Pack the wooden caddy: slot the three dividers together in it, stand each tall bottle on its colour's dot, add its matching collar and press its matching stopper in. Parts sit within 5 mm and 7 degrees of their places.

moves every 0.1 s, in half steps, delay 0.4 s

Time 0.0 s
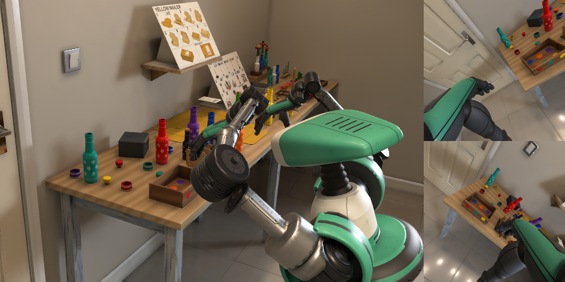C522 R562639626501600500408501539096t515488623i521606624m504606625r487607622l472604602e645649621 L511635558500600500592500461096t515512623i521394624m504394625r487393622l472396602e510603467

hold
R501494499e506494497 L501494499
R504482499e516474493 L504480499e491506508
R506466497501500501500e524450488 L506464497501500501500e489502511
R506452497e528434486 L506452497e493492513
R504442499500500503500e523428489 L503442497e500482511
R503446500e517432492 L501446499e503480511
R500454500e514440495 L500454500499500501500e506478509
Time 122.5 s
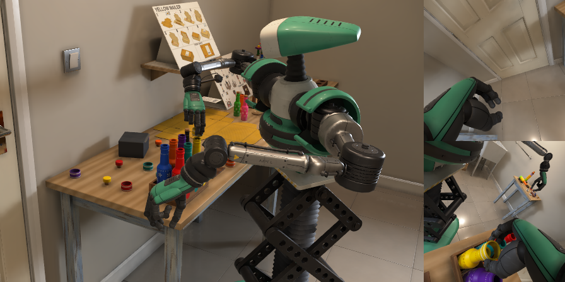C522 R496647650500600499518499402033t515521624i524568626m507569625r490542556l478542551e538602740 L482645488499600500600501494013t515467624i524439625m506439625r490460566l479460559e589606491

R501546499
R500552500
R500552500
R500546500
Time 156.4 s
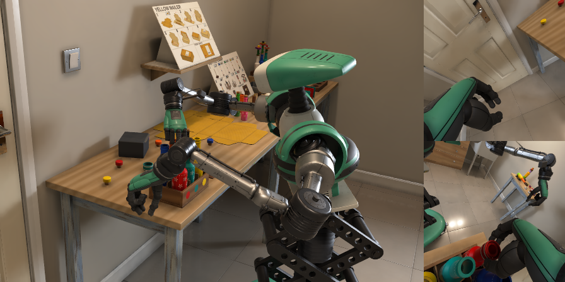C522 R482657623502600498518498402032t515521624i524569626m506569625r490542556l478541551e517641710 L465658523499600500594500465013t515467624i524439625m506439625r490460566l479460559e564639494

R500508500
hold
hold
hold
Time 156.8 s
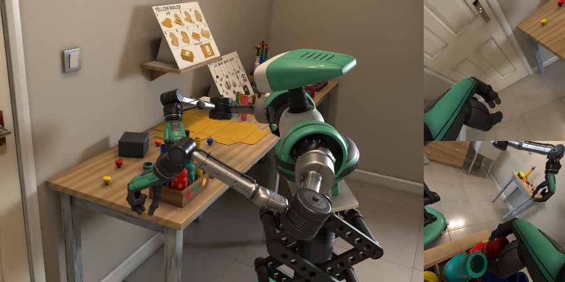C522 R482666623503600497518497402032t515521624i524569626m506569625r490542556l478541551e518645711 L465658523499600500594500465013t515467624i524439625m506439625r490460566l479460559e564639494

R500498500t501509499i499495499m500496499
R500496500t499500500i500499500m500499500
Rt500499500i500501500m500501500
Rt500499500i500502500m500502500
Rt500499500i500503500m500503500
R500496500t500498500i500503500m500503500
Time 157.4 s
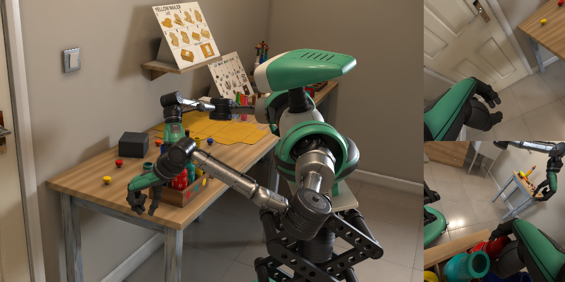C522 R482666623503600497518497402033t515520625i524569626m506569625r490542556l478541551e518645711 L465658523499600500594500465013t515467624i524439625m506439625r490460566l479460559e564639494

R500474500t500493500i500510500m500509500r500500503l500500502
R500444500t500492500i500510500m500510500r500499503l500499503e493470496
R496414507501506501500t500495500r500498507l501498506
R491398517501512501500
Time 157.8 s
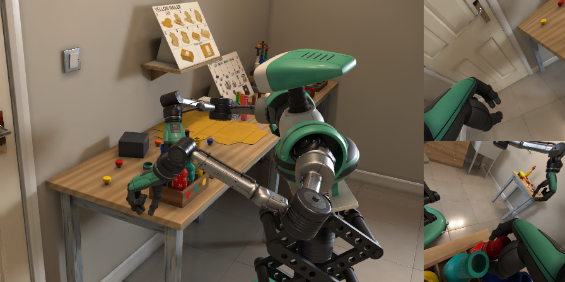C522 R482666623503600497518497402039t515518625i524572626m506572625r490542556l478541551e518645711 L465658523499600500594500465013t515467624i524439625m506439625r490460566l479460559e564639494

R481412538500518500500i499501500r500500504l500500503
R468442559500524500500r500501503l500500502
R454486584500536500500r500500502l500500502
R449516597503550500500r500500502e544502563
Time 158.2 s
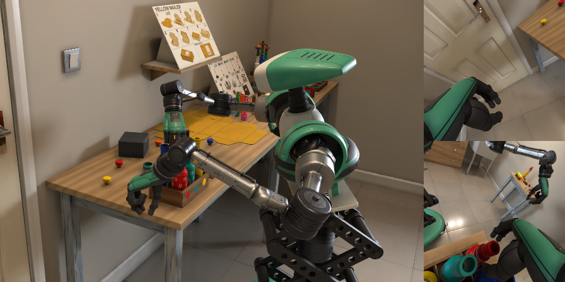C522 R481651624502600498514497401055t515512625i524582626m506582625r490540562l479540556e517638710 L465658523499600500594500465013t515467624i524439625m506439625r490460566l479460559e564639494

R452536594503558500500e551506567
R456542581501562501500e551506562
R461548569501564501500
R465548562501564501500
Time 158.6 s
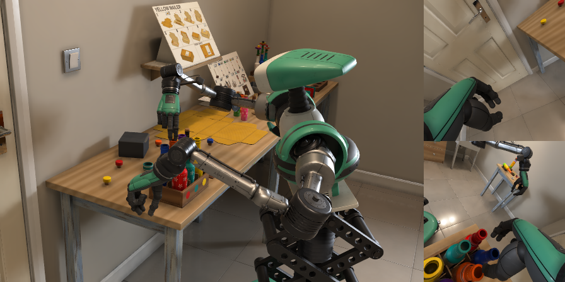C522 R473646639502600498490498400056t515511625i523582626m506582625r490540565l479540559e522636718 L465658523499600500594500465013t515467624i524439625m506439625r490460566l479460559e564639494

R468548559501564501500
R469550560501564501500l500499501
R469554560501564501500
R467560563501562501500
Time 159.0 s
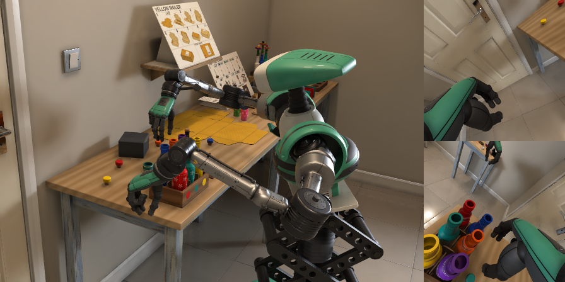C522 R464655654501600498449499414056t515512625i523582626m506582625r490541566l479540559e532637729 L465658523499600500594500465013t515467624i524439625m506439625r490460566l479460559e564639494

R461572572501562501500
R458584580501560501500
R456592581500548503500e521514510
R459592576500534503500e514514506
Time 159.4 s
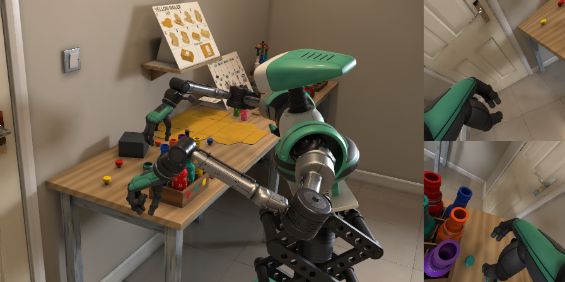C522 R458666667500600498417499445056t515512625i523582626m506582625r490541566l478539560e539639735 L465658523499600500594500465013t515467624i524439625m506439625r490460566l479460559e564639494

R469578560501522501500
R480562539501512501500
R488532520
hold
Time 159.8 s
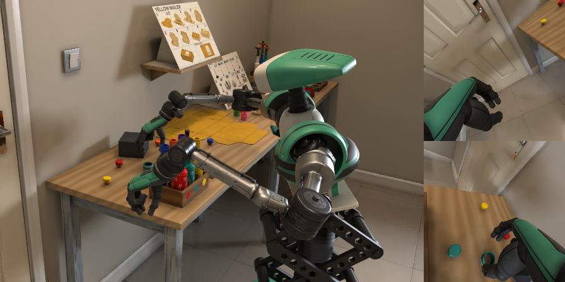C522 R449683683499600498403499476056t515512625i523582626m506582625r490541566l478539560e543642737 L465658523499600500594500465013t515467624i524439625m506439625r490460566l479460559e564639494

R500498500500500500500
hold
hold
R500510500t500505500i500496500m500495500
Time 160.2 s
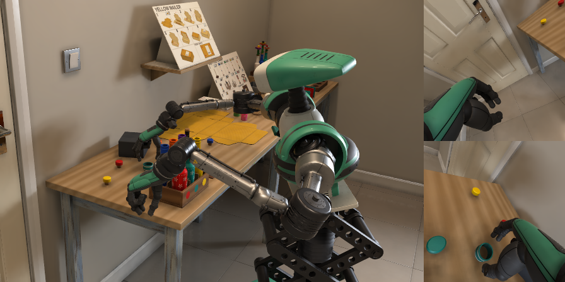C522 R446692688499600498402498481056t515512625i523582626m506582625r490541566l478539560e544644737 L465658523499600500594500465013t515467624i524439625m506439625r490460566l479460559e564639494

R501522499
R501532499i500495500m500495500
R500532500t500504500i500495500m500495500
R500526500t500504500i500494500m500495500
R500518500t500504500i500494500m500495500
